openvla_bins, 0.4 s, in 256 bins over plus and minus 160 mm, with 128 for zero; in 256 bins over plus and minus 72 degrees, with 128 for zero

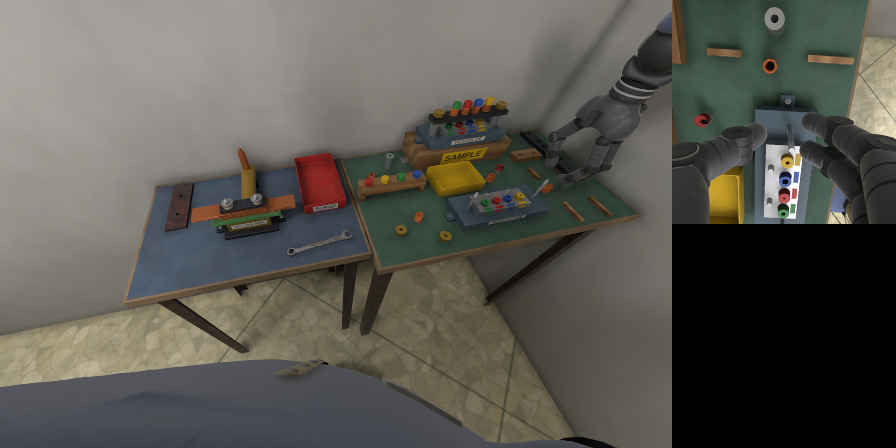R 569 -142 639, 0 60 80, 22 78 -58, 33, tips 0 -28 177, 15 27 178, -15 27 178. Base. Camera 556, -1 -60 -80

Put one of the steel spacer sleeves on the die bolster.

191 117 159 128 128 128 54 128 128 128 128 128 128 128 128 128 128 128 128
